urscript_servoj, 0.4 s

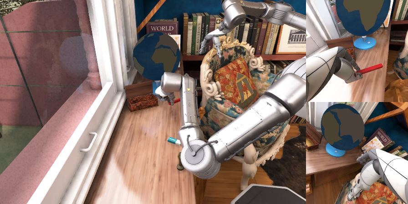R joints 93 38 -64 97 -116 92 -104, 607 21 1074, 0 0 -100, 100 0 0, 104, tips 9 -10 133, 25 112 135, 7 113 135, -11 113 131. L joints 15 52 -11 123 50 -71 50, 596 317 888, 2 -40 -92, -100 -4 0, 1, tips 16 -36 135, 17 -60 136, 7 -47 73, -11 -43 65. Torso joints 677. Camera -114 919 1436, 71 -49 -51, -59 -81 -4
servoj([1.6318, 0.6658, -1.1097, 1.6938, -2.0185, 1.6032, -1.8191]) # right
rq_move(0) # right
set_thumb([0.009, -0.010, 0.133]) # right
set_index([0.025, 0.112, 0.135]) # right
set_middle([0.007, 0.113, 0.135]) # right
set_ring([-0.011, 0.113, 0.131]) # right
servoj([0.2603, 0.9021, -0.1945, 2.1438, 0.8795, -1.2474, 0.8667]) # left
rq_move(253) # left
set_thumb([0.016, -0.036, 0.135]) # left
set_index([0.017, -0.060, 0.136]) # left
set_middle([0.007, -0.047, 0.073]) # left
set_ring([-0.011, -0.043, 0.065]) # left
set_torso([0.677])

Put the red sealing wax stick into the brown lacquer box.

servoj([0.4303, 0.9555, -0.2279, 1.9897, 0.9679, -1.2434, 0.6959]) # left
rq_move(255) # left
set_thumb([0.017, -0.046, 0.132]) # left
set_index([0.019, -0.051, 0.133]) # left
set_middle([0.007, -0.048, 0.070]) # left
set_ring([-0.011, -0.045, 0.062]) # left
